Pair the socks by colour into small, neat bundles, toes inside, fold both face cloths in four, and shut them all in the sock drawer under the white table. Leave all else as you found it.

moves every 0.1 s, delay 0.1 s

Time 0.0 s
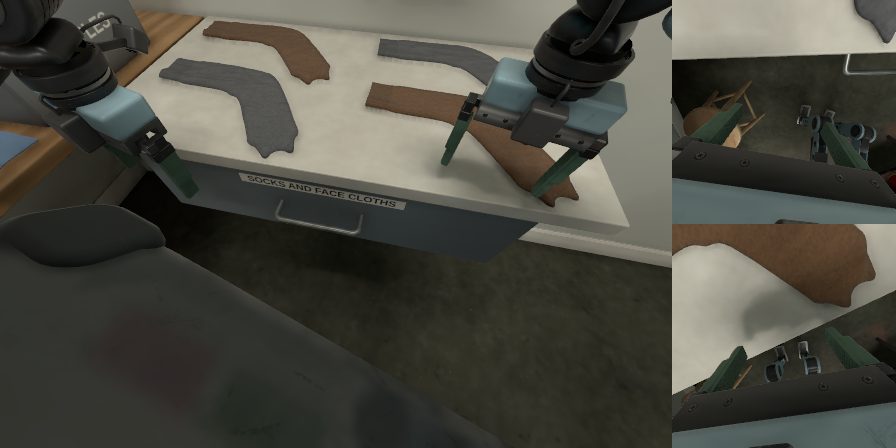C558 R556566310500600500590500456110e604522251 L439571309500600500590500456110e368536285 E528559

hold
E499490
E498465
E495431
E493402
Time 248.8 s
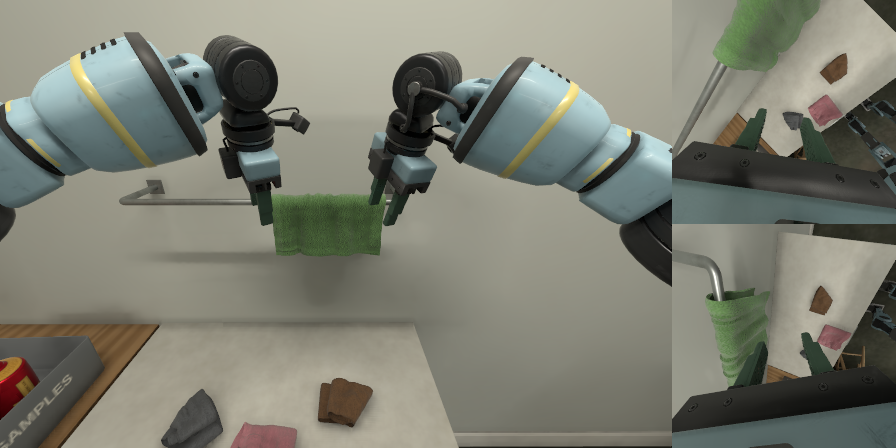C524 R523543361485593533536536414048e587525300 L469543356491594533546534418048e416518292 E500524

R504483527505514500500 L501483534504516504500
R504486528504514500500 L501486534504516503500
R502488528504514500500 L501489533504517503500
R501491527505514500500 L500492531504517504500
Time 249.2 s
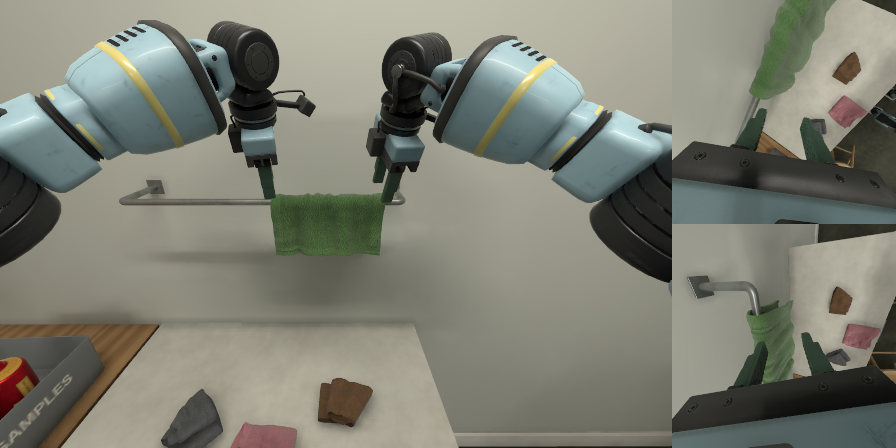C524 R524536373492591541517542411048e578520300 L469536370495592540523540411048e426517294 E500524

R501496525505513500500 L500496528503516504500
R500505521503508501500 L500505522503511502500
R500513516502504500500 L501514516502505501500
R500517511 L499517511
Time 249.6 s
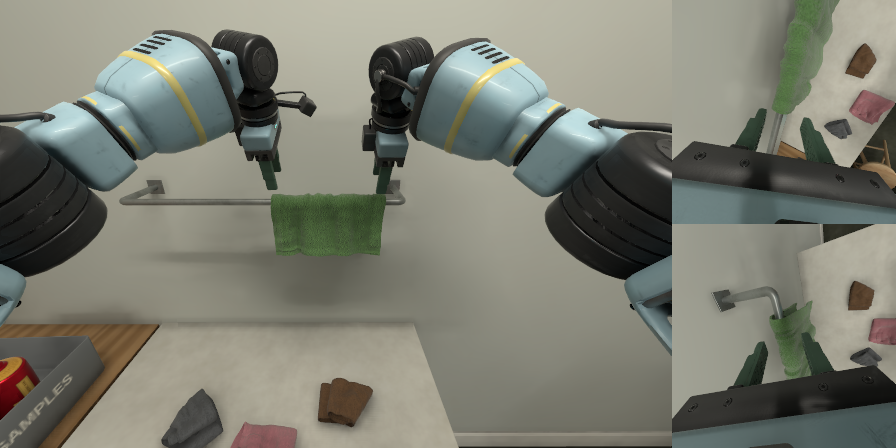C523 R524536383498589546503546411048e566519301 L469536381499590543503543410048e435518296 E500524

R500515507 L500514507e498504502
R500508504 L500509503
hold
R500500499
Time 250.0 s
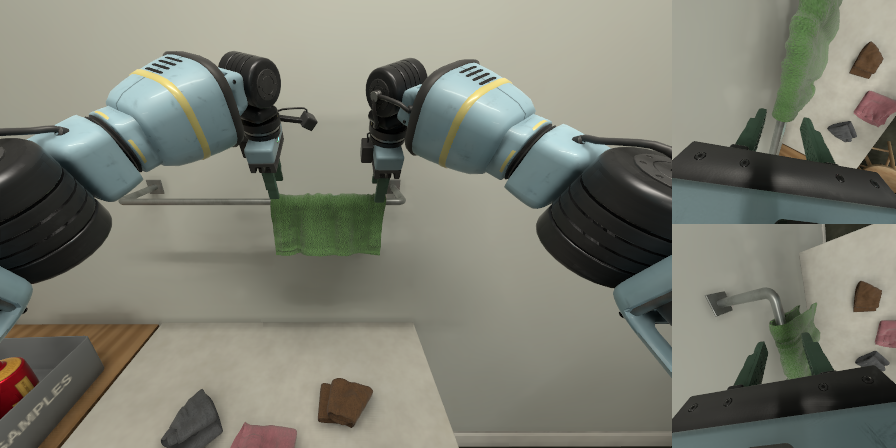C524 R524541385499588547502547412048e566522302 L469541384499590544503544410048e435521297 E500524

hold
hold
R500502502 L500502501
R500503503 L500503502
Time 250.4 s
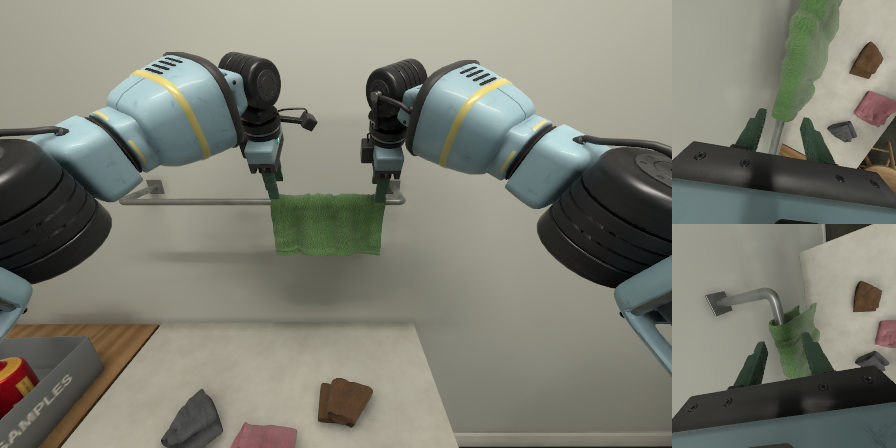C524 R524541385499588547503547412048e566523302 L469541384499590544503544410048e434521297 E500524

R501506504 L500506504
R502508505 L501509505
R502511507 L501512506
R501512508 L501513507
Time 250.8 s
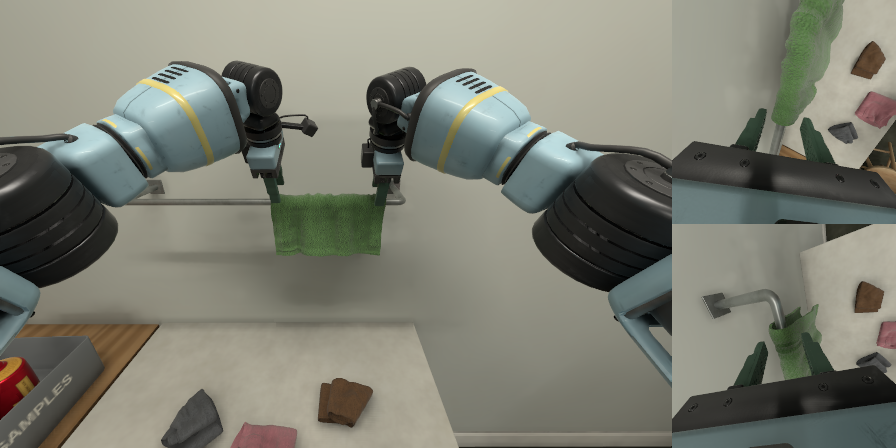C524 R525544387499588547502547412048e566524302 L469544385499590544503544410048e435522298 E500524

R500513508 L500513507
R500514508 L500513507
R500512507500500501500 L500512506
R500510505 L500511505
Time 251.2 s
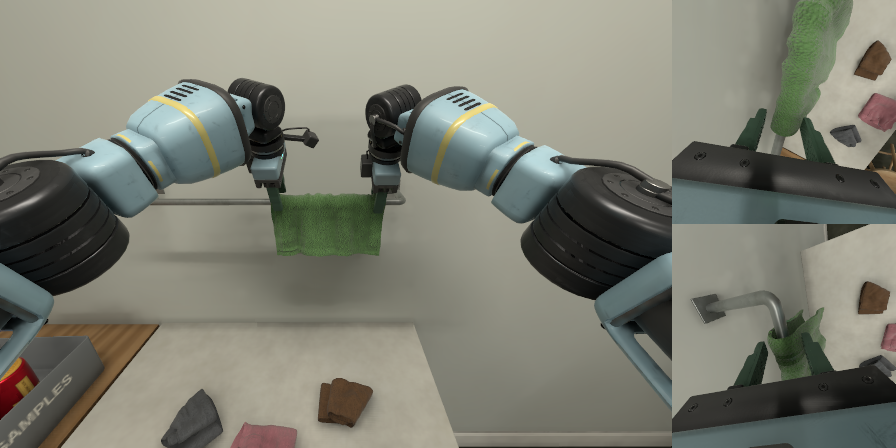C524 R525550391499588547503547412048e564527304 L469550388499590544503544410048e436525299 E500524

R500507503 L500508503
R500505502 L500505502
R500502501
hold
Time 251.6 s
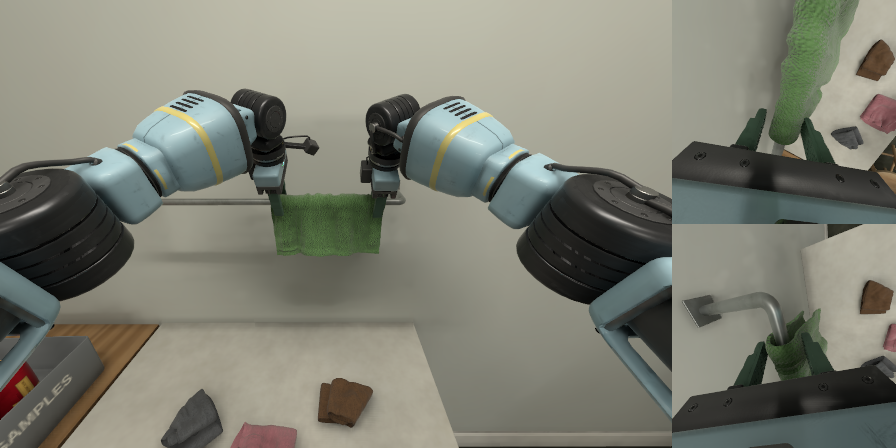C524 R525552392498588547502547412048e564529304 L469553390499590544503544410048e436527300 E500524

hold
hold
R500500500500500500497 L501500500500500500497
hold
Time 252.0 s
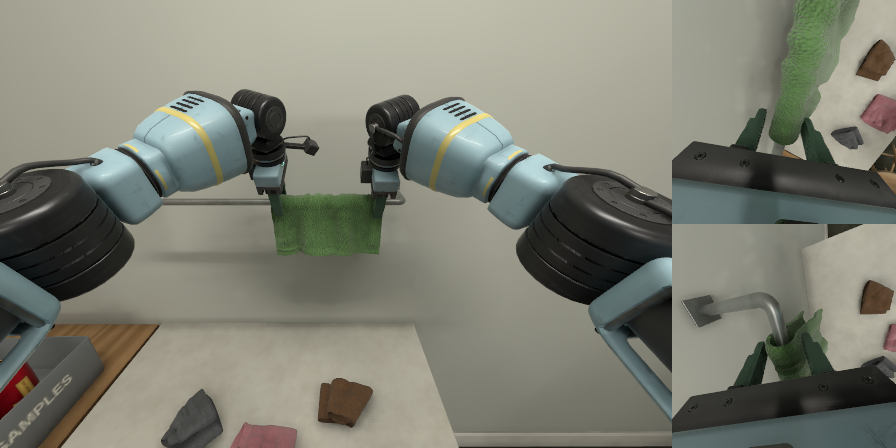C524 R525552392498588547502547412048e564529304 L469553390499590544502544410048e436527300 E500524

R500500500500500500497 L500500500500500500497
L500500500500500500497
R500500500500500500497 L500500500500500500497
L500500500500500500497
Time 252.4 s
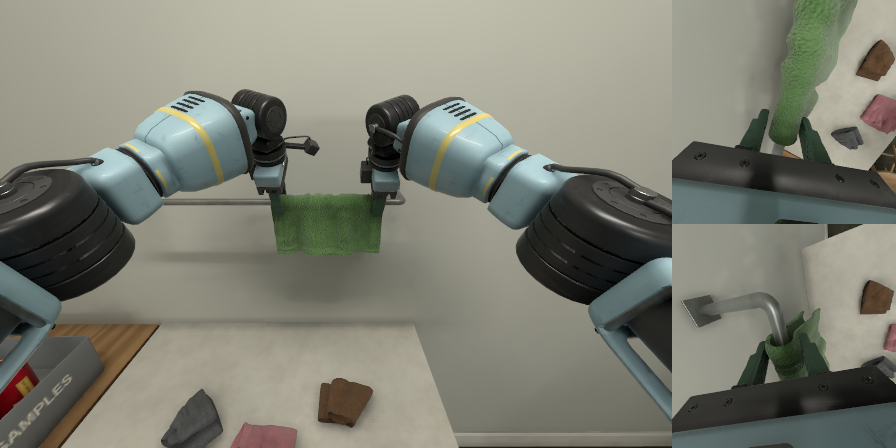C524 R525552392498588547502547412039e564529304 L469553390499590544502544410040e436527300 E500524

R500500500500500500497 L500500500500500500497
L500500500500500500497
R500500500500500500497 L500500500500500500497
L500500500500500500497
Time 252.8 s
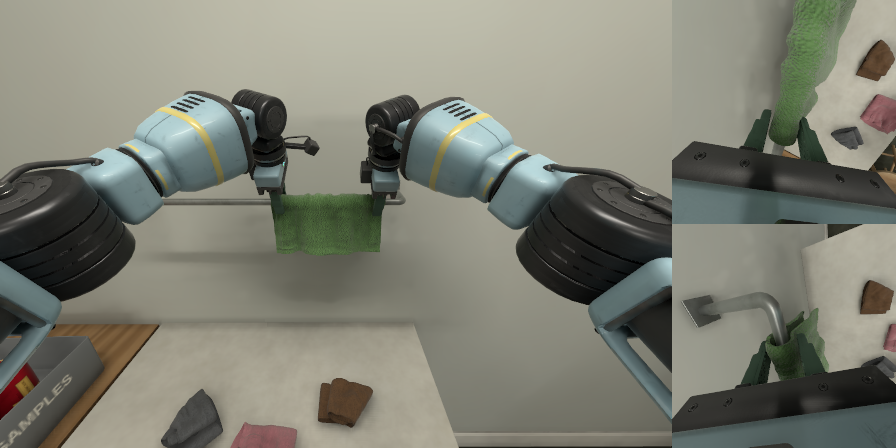C524 R525553392498588547502547412033e564529304 L469553390499590544502544410034e436527300 E500524

R500500500500500500497 L500500500500500500497
L500500500500500500497
R500500500500500500497 L500500500500500500497
L500500500500500500497
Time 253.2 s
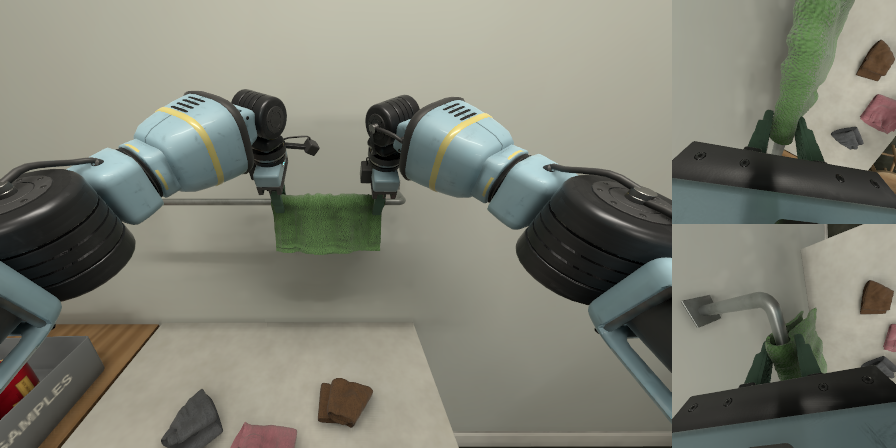C524 R525553392498588547502547412028e564529304 L469553390499590544502544410028e436527300 E500524

R500500500500500500497 L500500500500500500497
L500500500500500500497
R500500500500500500497 L500500501500500500497
L500500501500500500497
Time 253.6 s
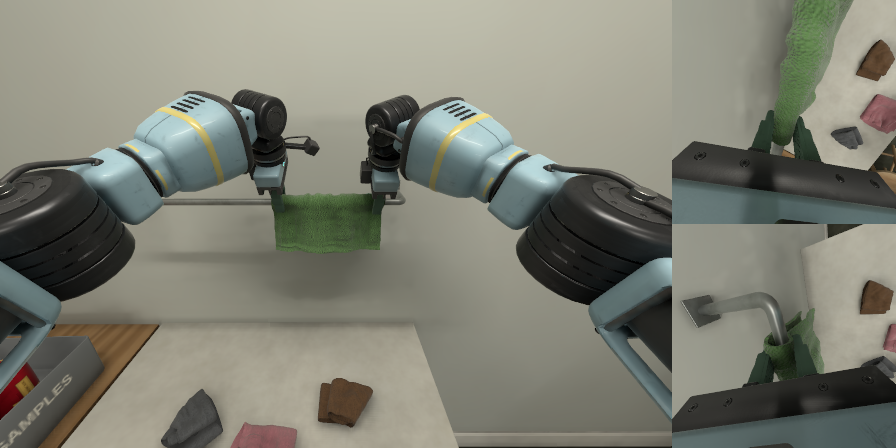C524 R525553392498588547502547412023e564529304 L469553390499590544502544410024e436527300 E500524

R500499501500500500497 L500499501500500500497
hold
R500500501500500500497 L500499501500500500497
hold
R500500501500500500497 L500499501501500500497
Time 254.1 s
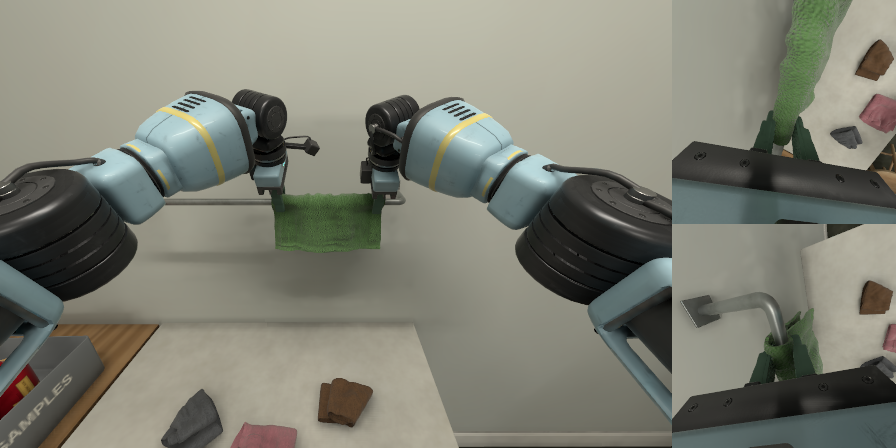C523 R525553392498588547502547412022e564529304 L469553390499590543502543410022e437527300 E500524

hold
L499500501500500500497
hold
hold
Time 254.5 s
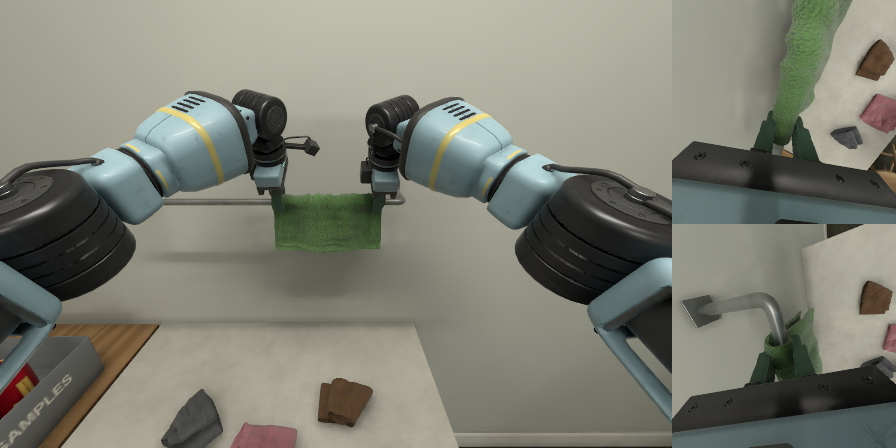C523 R525553392498589546502546411022e563529304 L469553390499590543502543410022e437527300 E500524

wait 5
R500499500500500500496 L500499501500500500496
hold
R500498499 L500498500
L499497500
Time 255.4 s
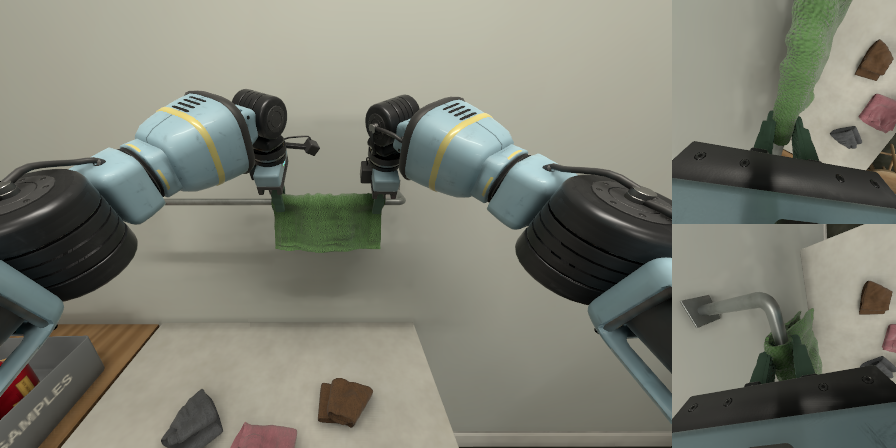C524 R525553392498589546502546411022e564529304 L469553389499590543503543410021e437527300 E500524

R500497499 L499496499
R500496498
R500496498500500500506 L500495499
R500497499 L500495499
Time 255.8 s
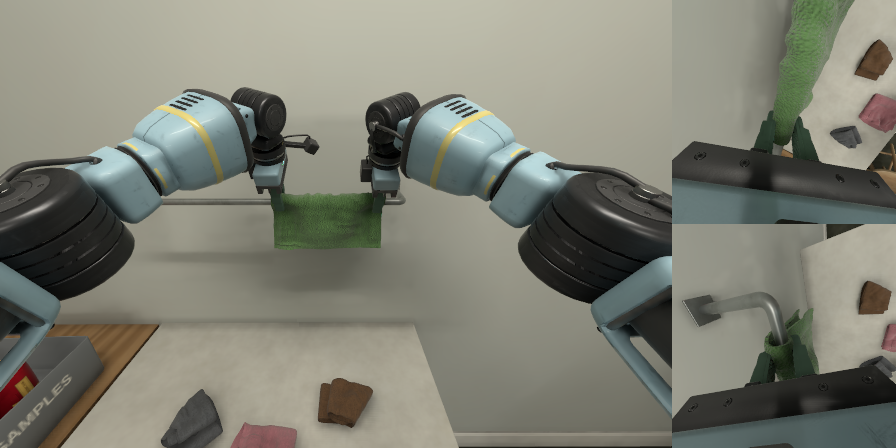C524 R525552391498589546503546411022e564528304 L469552389499590543502543410021e436527300 E500524

R500497499 L500495499
R500496499 L500495499
R500496499
R500498499 L500496499
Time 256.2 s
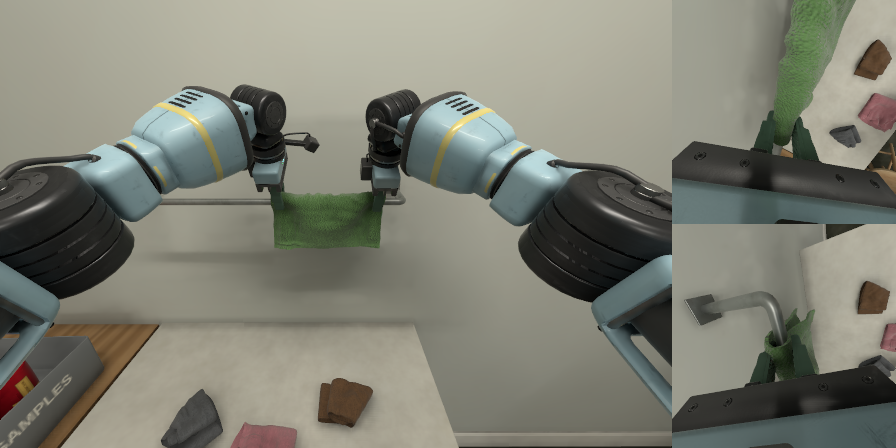C524 R525551391498589546503546411022e564528304 L469551389499590543502543410022e437527300 E500524

R500499500
R500499500 L500497499
R500498499
R500497499 L500497499
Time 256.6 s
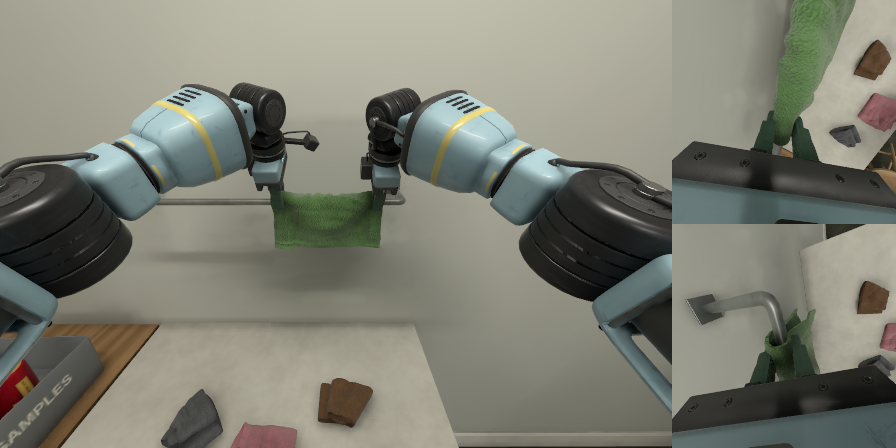C524 R525550390498589546503546411021e564528304 L469550388499590543503543410021e436526299 E500524

R501497499 L500497499
R501497499 L500496499
R500497499 L500497499
R500497499 L500498499
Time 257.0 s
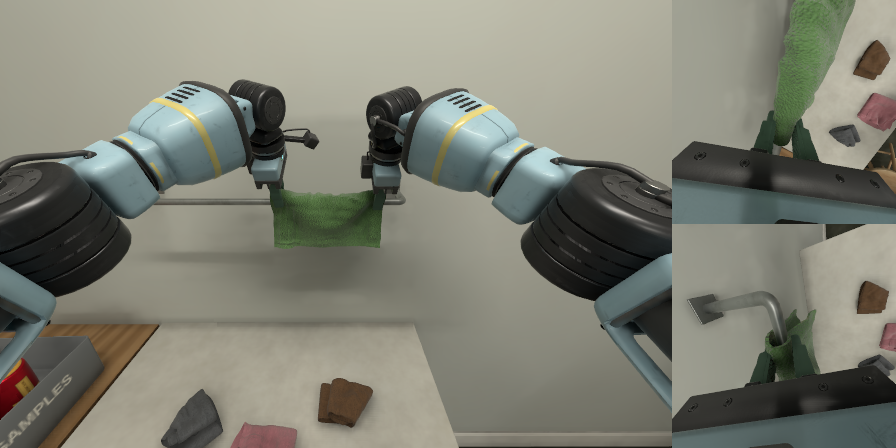C524 R525550390498589546503546411022e564527304 L469549388499590543503543410021e436526299 E500524

R500497499 L500500500500500500496
R500498499 L500501501500500500496
R500497499
R500497499 L500501501500500500496
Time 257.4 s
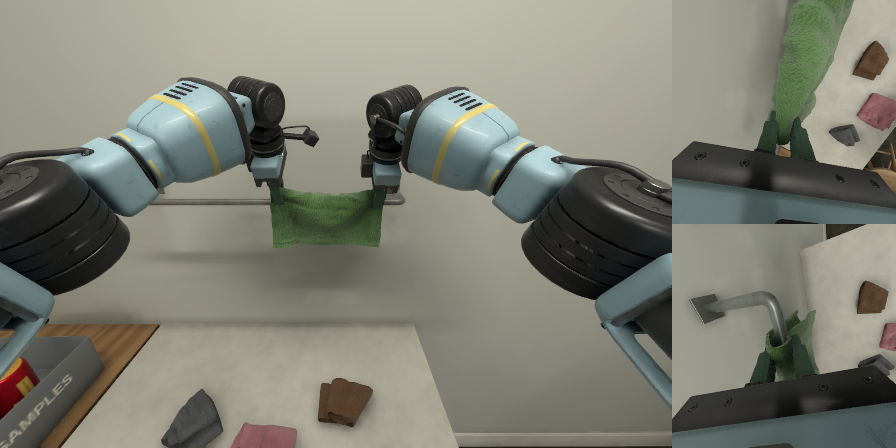C523 R525549390498589546503546411022e564527304 L469548388499590543503543410016e436525299 E500524

R500497499 L500500500
R500497499 L500501501500500500496
L500500500
R500497499 L500500500500500500497
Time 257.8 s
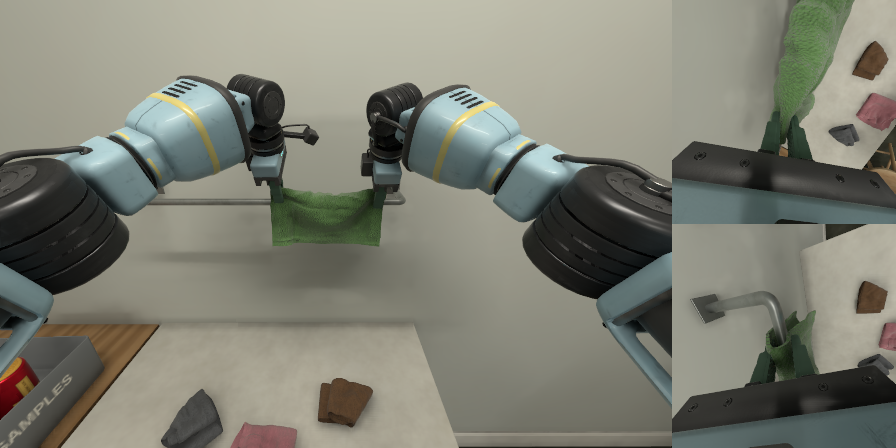C524 R525548390498589546503546411021e565527303 L469548387499590543503543410011e436525299 E500524

R500497499
R500497499 L499500501
R500498499501500500506 L499499501
R500499500501500500506 L500499501501500500497
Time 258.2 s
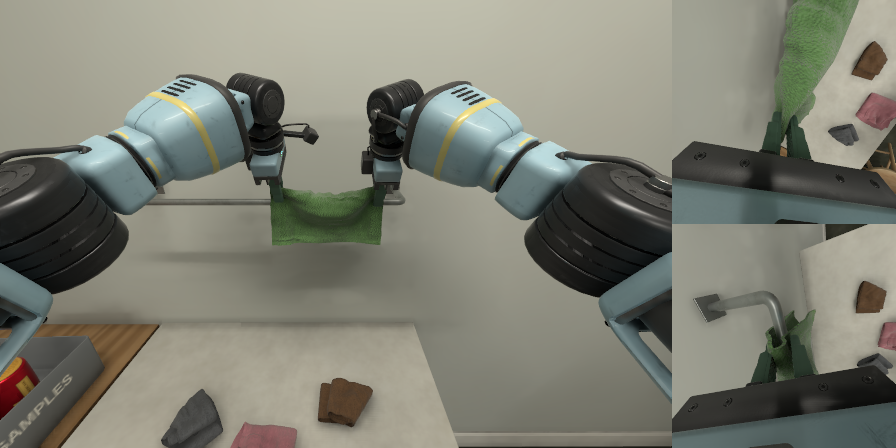C523 R525547389498589546503546411019e565526304 L469547387499590543503543410009e436525299 E500524

R500500501500500500506
R500500501499500500506 L500500501
R500500501500500500506 L500500501
R500500501500500500506 L500499501
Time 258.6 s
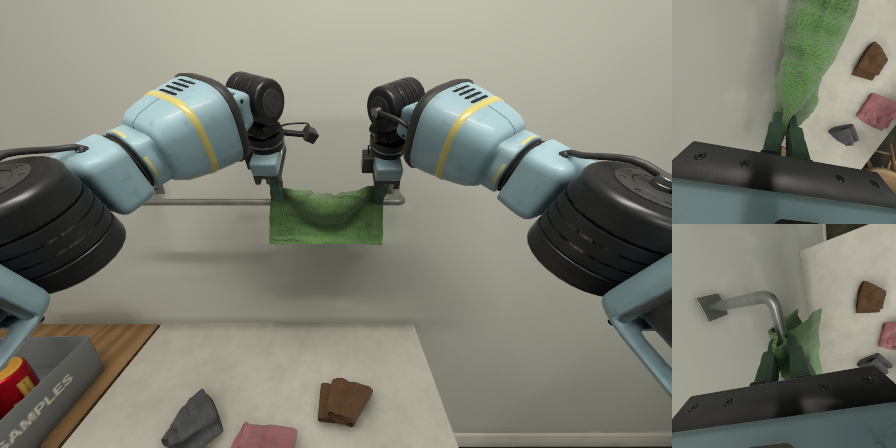C523 R525546389498588547503547412013e565526303 L469547387499590544503544410007e436524299 E500524

R500500501500500500506 L500499501
R500500501500500500506
R500501501500500500506 L500500501
R500501501500500500506
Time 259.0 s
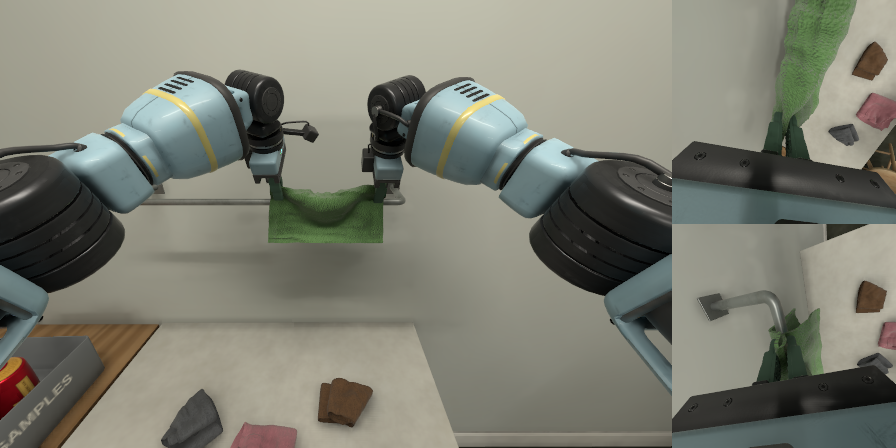C523 R525546388498588547503547412010e566525303 L469546387499590544503544410007e435524299 E500524

R500501501500500500506
hold
hold
R500501500499500500506
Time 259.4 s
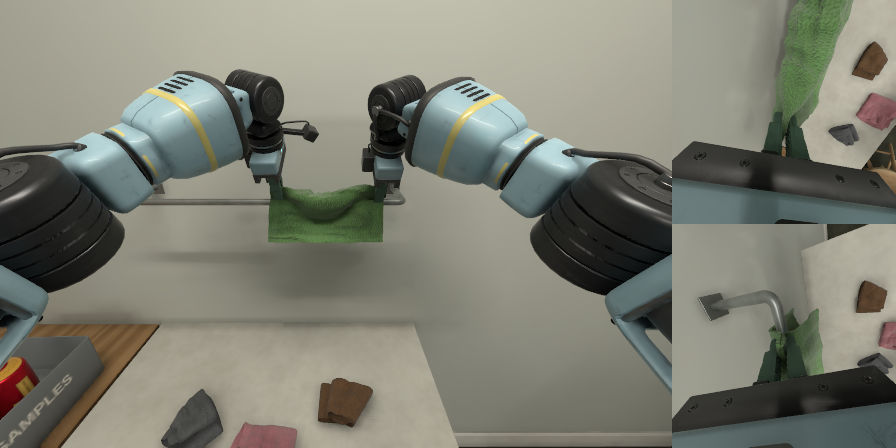C523 R525546388498588547503547412009e566525303 L469546386499590544503544410006e435524299 E500524

hold
hold
hold
hold
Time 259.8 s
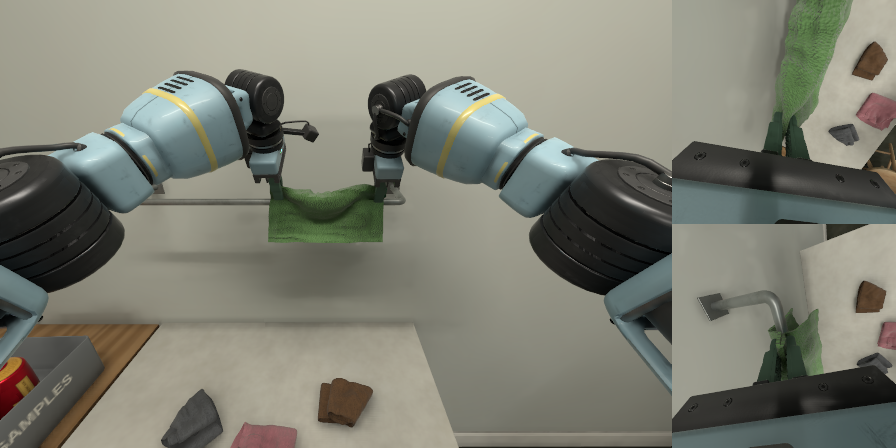C523 R525546388498588547503547412009e566525303 L469546386499590544503544410006e435524299 E500524

hold
hold
hold
R500498499499501500490 L500497499
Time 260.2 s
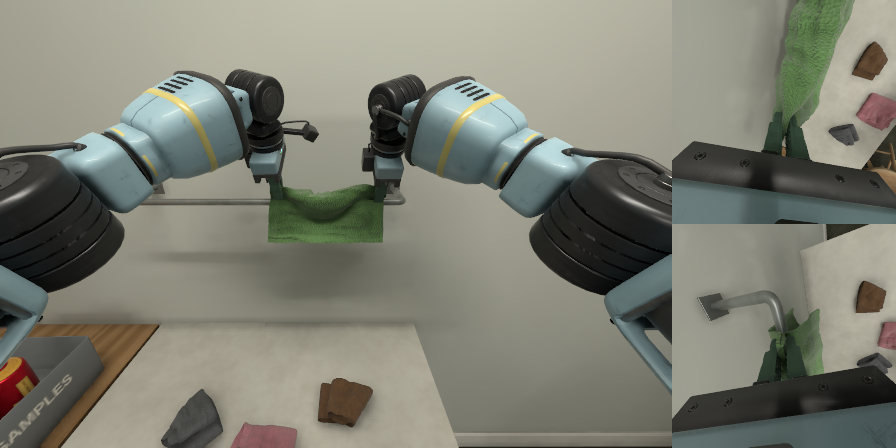C523 R525546388498588547503547412009e566525303 L469546386499590544503544410006e435524299 E500524

R500494497 L500493497
R500489493499500499500 L500487494502500501500
R500485489 L500482490503500501500
R500479484501500500500 L499478485503500500500e484486492
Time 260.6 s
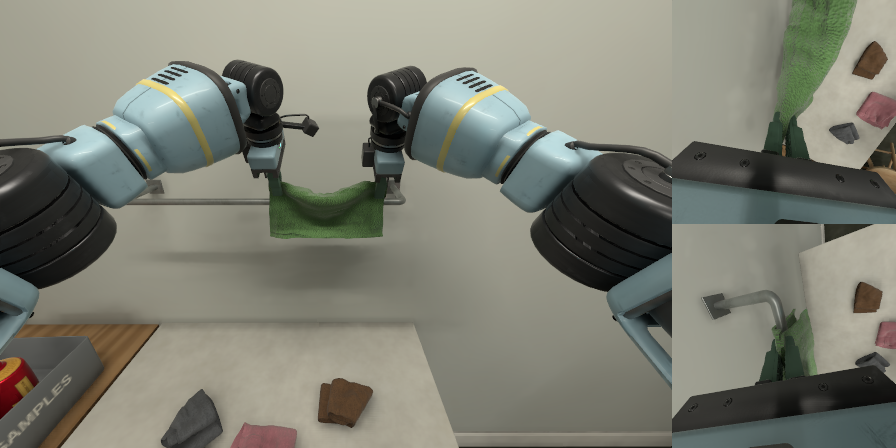C524 R525542386499589546503546411006e565524302 L469542384498589545502545411006e434523298 E500524

R501478480502501500500 L499478481503500500500
R502480479503501500500 L499481478503500500500
R501484477502500500500 L500484476502500500500
R501488474 L500488474
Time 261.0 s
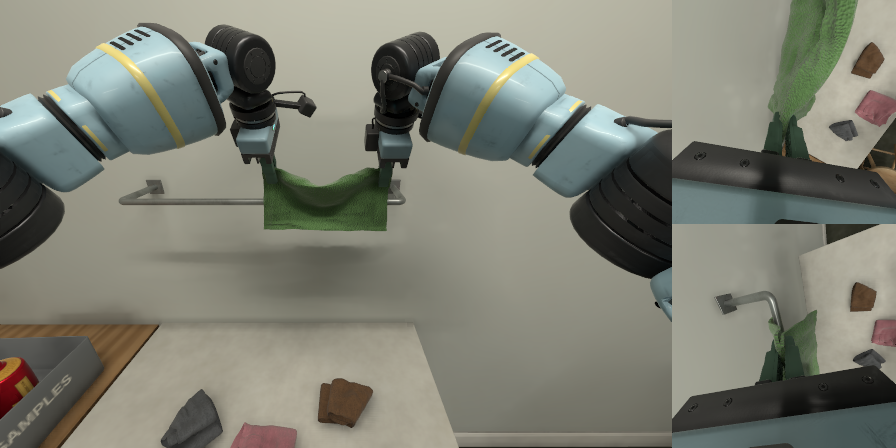C524 R526533378499587549502549413006e572519300 L469533376498587550502550413006e427517294 E500524

R502490472500500500500 L501491473
R503492471 L501492472
R503494470 L501494470
R503499471499500500500 L501499470499500500500e483495491
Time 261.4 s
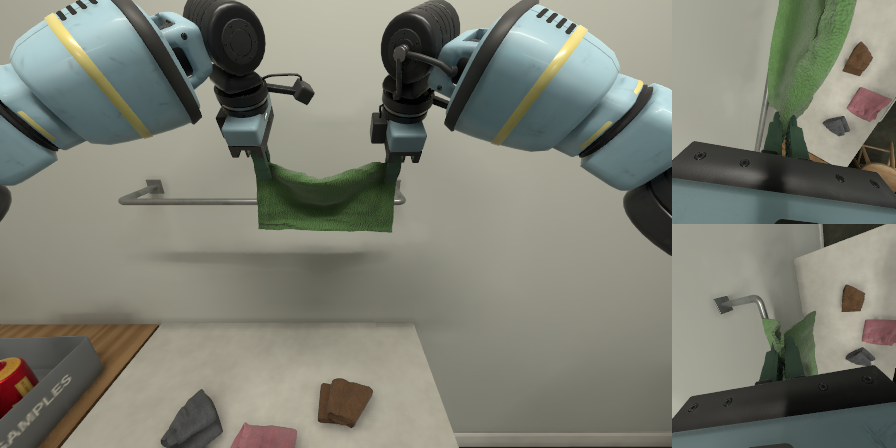C524 R527529365499587550502550413006e581516297 L470529364498587550503550413006e419515291 E500524

R503504471498500500500 L501503471498500500500
R503509471497500500500 L501508471497500500500
R503513471496500500500 L501514471496500500500
R503516474496500500500 L501517474496500500500
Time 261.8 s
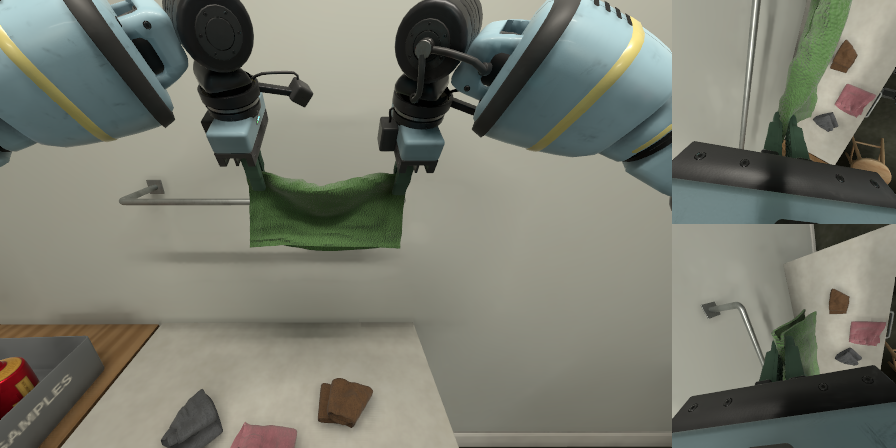C523 R528532353499588547502547412006e590516295 L470531351498588547503547412006e412514287 E500524

R503517477497500500500 L501518478497500500500
R502519482496500500500 L501518483497500500500
R502519487496500500500 L502519487496500500500
R502521490496500500500 L501521490496500500500e495505500
